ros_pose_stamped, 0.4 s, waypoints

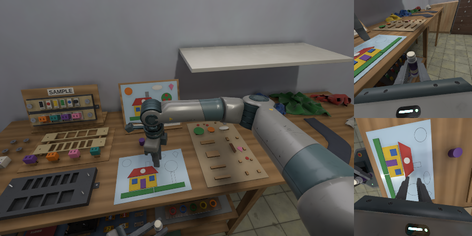R 540 -18 848, 0 1 -100, 95 -32 0, 27. L 321 2 775, 42 -80 -42, -88 -47 0, 27. Base. Head -12 39. Camera 139 -17 1405, 76 -16 -63, -21 -98 0
right_pose: {position: {x: 0.5405, y: -0.0177, z: 0.8480}, orientation: {x: -0.811, y: -0.585, z: -0.001, w: 0.003}}
right_gripper: {position: 0.0269}
left_pose: {position: {x: 0.3206, y: 0.0018, z: 0.7752}, orientation: {x: 0.723, y: -0.435, z: 0.460, w: 0.278}}
left_gripper: {position: 0.0266}
base: {forward: 0.0000, left: 0.0000, turn_left: 0.000}
head: {pan: -0.208, tilt: 0.680}

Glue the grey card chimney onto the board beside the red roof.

right_pose: {position: {x: 0.6134, y: -0.1627, z: 0.8482}, orientation: {x: -0.922, y: -0.388, z: -0.001, w: -0.001}}
left_pose: {position: {x: 0.3205, y: 0.0016, z: 0.7753}, orientation: {x: 0.723, y: -0.435, z: 0.460, w: 0.277}}
left_gripper: {position: 0.0003}
